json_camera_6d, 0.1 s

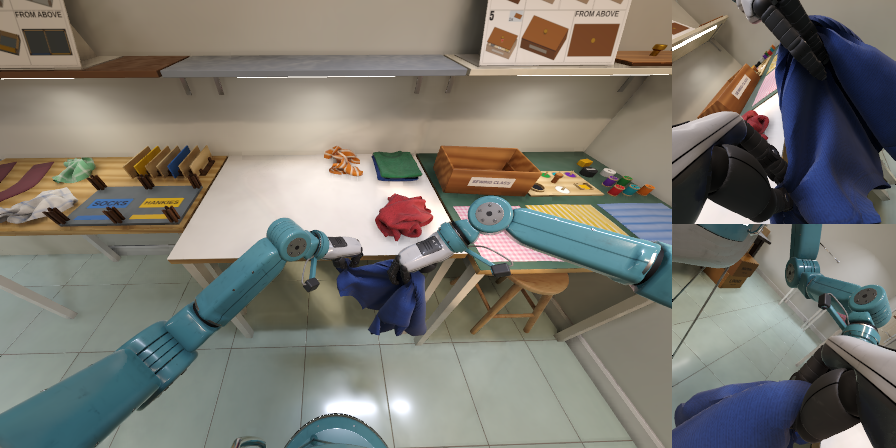R 150 134 512, -18 71 68, -97 -1 -24, 0, tips -4 50 117, 19 33 118, 7 53 128. L 38 115 592, 16 63 76, -88 45 -19, 0, tips 3 -39 123, 20 -44 124, 7 -55 127. Base. Head -1 46. Camera 1340, 0 -70 -72
{"right": {"position": [0.150, 0.134, 0.512], "rotation": [0.159, 0.706, -0.691, -0.972, -0.013, -0.236], "gripper": 0.000, "thumb": [-0.004, 0.050, 0.117], "index": [0.019, 0.033, 0.118], "middle": [0.007, 0.053, 0.128]}, "left": {"position": [0.038, 0.115, 0.592], "rotation": [0.457, 0.636, -0.623, -0.875, 0.447, -0.186], "gripper": 0.000, "thumb": [0.003, -0.039, 0.123], "index": [0.020, -0.044, 0.124], "middle": [0.007, -0.055, 0.127]}, "base": [0.000, 0.000, 0.000], "head": [-0.017, 0.800]}

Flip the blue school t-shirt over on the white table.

{"right": {"position": [0.154, 0.134, 0.509], "rotation": [0.157, 0.707, -0.689, -0.972, -0.014, -0.235], "gripper": 0.000, "thumb": [0.017, 0.067, 0.111], "index": [0.018, 0.029, 0.115], "middle": [0.005, 0.036, 0.119]}, "left": {"position": [0.037, 0.115, 0.592], "rotation": [0.458, 0.638, -0.620, -0.875, 0.445, -0.189], "gripper": 0.000, "thumb": [0.018, -0.069, 0.109], "index": [0.019, -0.028, 0.114], "middle": [0.005, -0.041, 0.119]}, "base": [0.000, 0.000, -0.001], "head": [-0.017, 0.800]}
